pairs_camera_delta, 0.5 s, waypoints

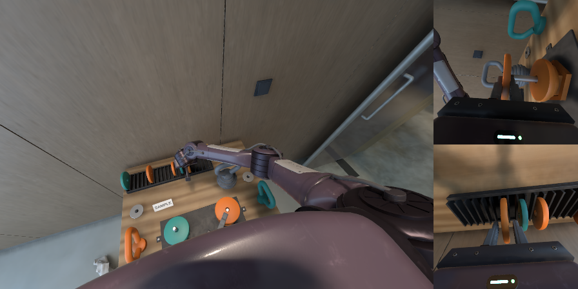R -169 108 836, -12 23 97, -96 24 -18, 30. L 37 318 639, 42 -73 55, 0 60 80, 14. Base. Camera 822, 0 -60 -80

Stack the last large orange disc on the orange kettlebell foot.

R: position x=-1 y=+2 z=+9 rotation rx=+0.1 ry=-0.1 rz=+0.1 | L: position x=+0 y=+1 z=+1 rotation rx=+1.2 ry=+0.4 rz=-0.3 grip=-14 | base forward=+0 left=+0 turn_left=+0.0
